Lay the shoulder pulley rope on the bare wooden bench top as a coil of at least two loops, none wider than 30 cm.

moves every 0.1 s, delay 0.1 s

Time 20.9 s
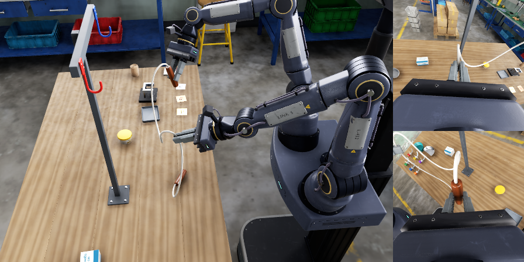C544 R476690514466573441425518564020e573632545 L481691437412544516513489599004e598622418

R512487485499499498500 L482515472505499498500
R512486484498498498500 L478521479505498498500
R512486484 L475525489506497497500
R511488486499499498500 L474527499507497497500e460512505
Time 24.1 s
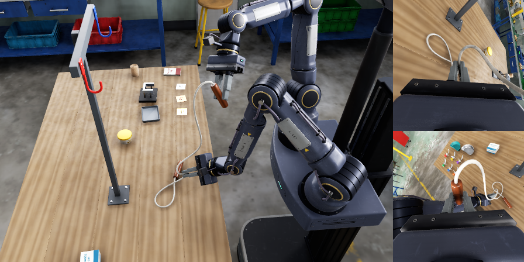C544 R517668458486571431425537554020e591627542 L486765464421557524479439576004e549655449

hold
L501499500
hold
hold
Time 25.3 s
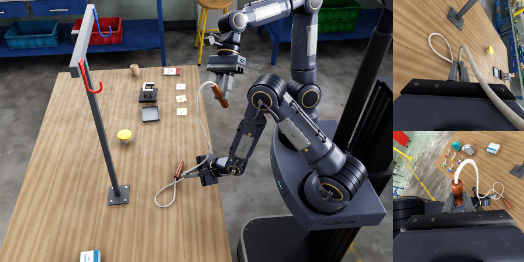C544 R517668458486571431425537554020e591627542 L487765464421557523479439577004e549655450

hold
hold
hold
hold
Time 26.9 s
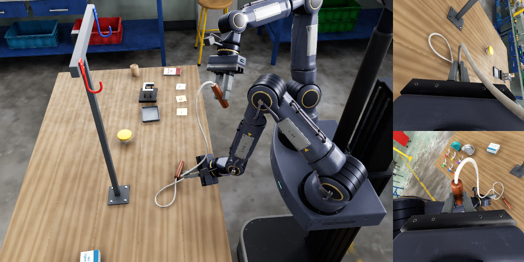C544 R517668458486571431425537554020e591627542 L487765464421557523479439577004e549655450

hold
hold
hold
hold
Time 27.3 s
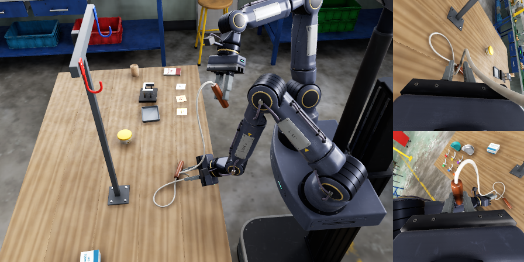C544 R517668458486571431425537554020e591627542 L487765464421557523479439577029e549655450

hold
R503501496 L506496498
R506504491 L512491496e508492501
R509508482 L521484493
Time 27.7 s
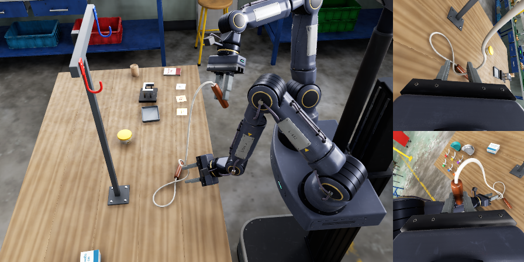C544 R517668458486571431425538554020e591627542 L487765464421557523479439577040e550655449

R511513472 L529479490
R507517463 L528477482501501500500
R500520459 L521477474501502501500
R491521459 L510481466500504501500
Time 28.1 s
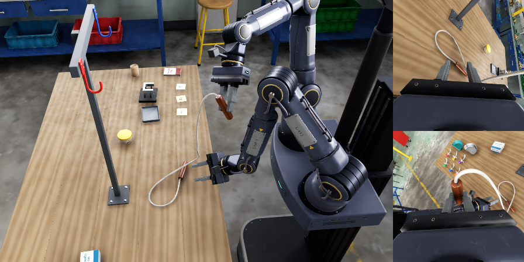C544 R520673448486571431425537554020e586626540 L497757460422557524479439576040e556646446

R483521461 L503484462500505501500e499486457
R475520466 L499486460501505501500e498488453
R470520472 L497487460501505501500e499490451
R466521479 L495487461501505501500e502492451
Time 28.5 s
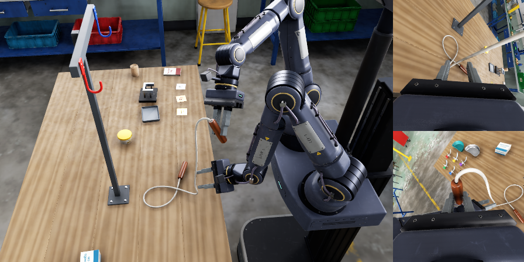C544 R513682432486571431425538554020e571628531 L499750445422556529485438577040e556640429

R462522485 L495487460500505501500
R460523491499502499500 L494489461500505501500
R459524495499504496500 L494488460500505501500
R462524499499507494500 L494489461501505501500e511498463
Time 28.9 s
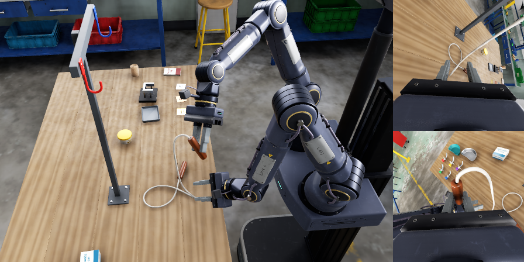C544 R498692425486571431425538554020e557633523 L497745429424555535491438578040e559637409

R463525502498510492500 L494488461501506501500e511499468
R468524503497514491500 L494488461500506501500e509500473
R473522503497516490500 L494488461500505501500e508501477
R479519502497517490500 L495489462500505501500e505503481
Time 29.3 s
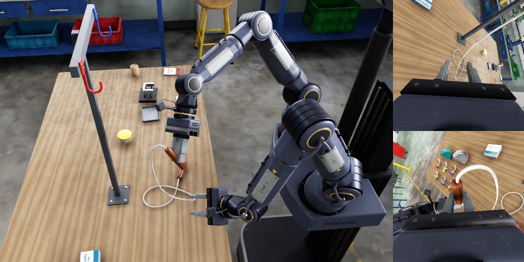C544 R482702424485571431438548563020e546640518 L494741412426553541498437577040e563636396

R482518502497517490500 L495489461501506501500e502504484
R484517501497517491500 L494489462501506501500
R484517502497517490500 L494489461500505501500
R485516503497517490500 L494488461500505501500
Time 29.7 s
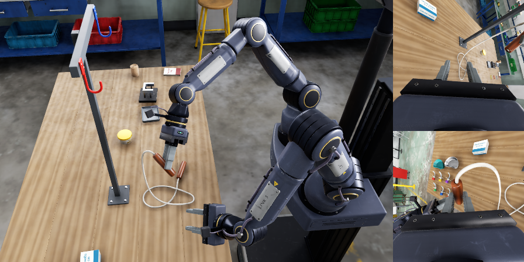C544 R474710425478571433462557572020e542643514 L492737396429552548505436577040e565637389

R485515504496517490500 L495488462500505501500
R485514505496516490500 L496490465500505501500
R485514507496516491500 L496491469501504501500
R486513509495516491500 L496493477501503501500
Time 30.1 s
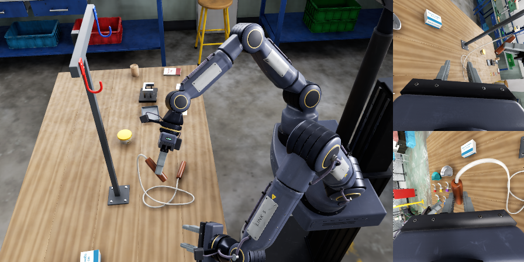C544 R467717426473571435489565575020e539645510 L489732380432551553511436576040e563641383

R487513510495517490500 L498494485500502501500
R489512512495517490500 L499496493
R491512512495516491500
R493513513495516491500 L501499501
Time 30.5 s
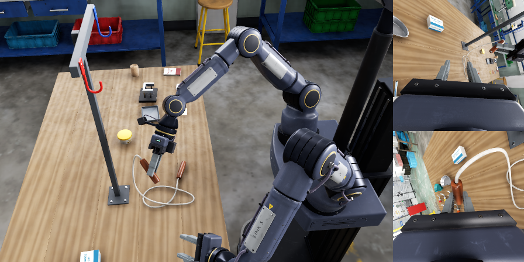C544 R461723429468571437516569570020e538647508 L488730372433550555514436575040e562643381

R494512512494516490500
R496512512494517490500
R497512513494517491500
R499512512494516491500
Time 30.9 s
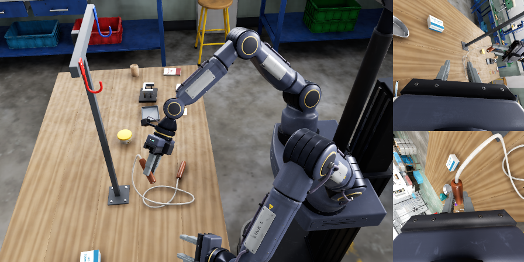C544 R458728434463571440542570557020e537648508 L488730372433550555514436575040e562643381

R500512512494516491500
R502512511494516491500
R503511511494516491500
R504511511493517491500
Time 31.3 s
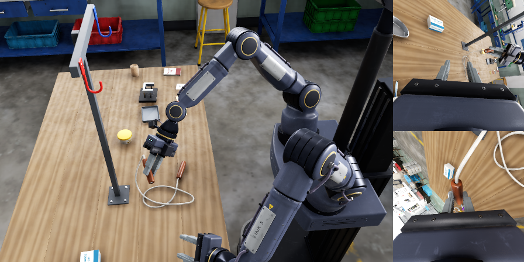C544 R458734438459571443562568540020e537648508 L488730372433550555514436575040e562643381

R505512510493517491500
R507512509493516491500
R508512509493516491500
R510513508494516491500
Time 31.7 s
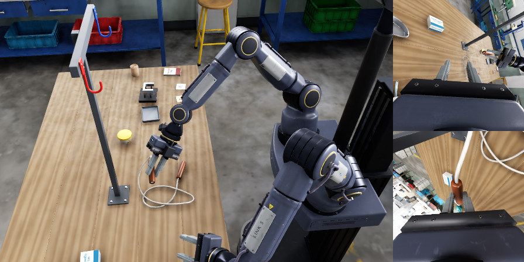C544 R459739442455571446577561516020e537648508 L488730372433550555514436575040e562643381

R512514506494516491500
R514514504494516491500
R515514502494517491500
R515514498494517492500
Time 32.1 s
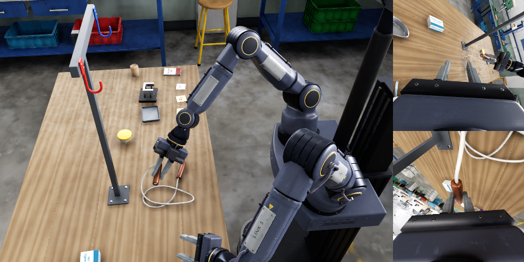C544 R464745445452573450586551492020e537648508 L488730372433550555514436575040e562643381

R516516494494517492500
R515517490494517491500
R512517487494516491500
R509517483494517492500
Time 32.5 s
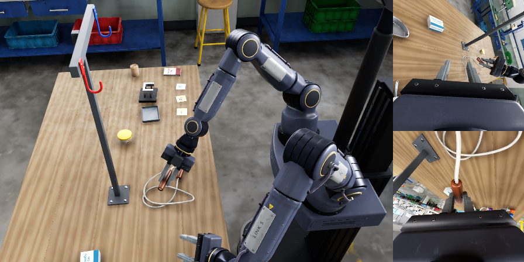C544 R469751442450575456586538467020e537649504 L488730372433550555514436575040e562643381

R505518482494517492500
R501519480494517492500
R496520480494517493500
R493522482494517493500e515518440
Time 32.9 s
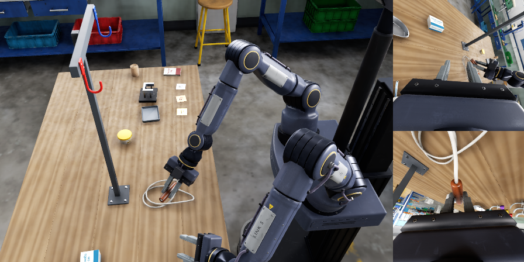C544 R471759435449577462579524444020e536653492 L488730372433550555514436575040e562643381

R490521484494517493500
R486518484495516495500
R484517486496515495500
R483519490496514496500
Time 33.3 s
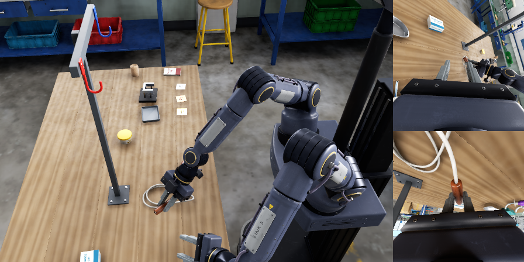C544 R467768427449579468566512425020e546663464 L488730372433550555514436575040e562643381

R482519493496513496500
R483518495496513497500
R485517496496512497500
R487517498497510498500e499535488
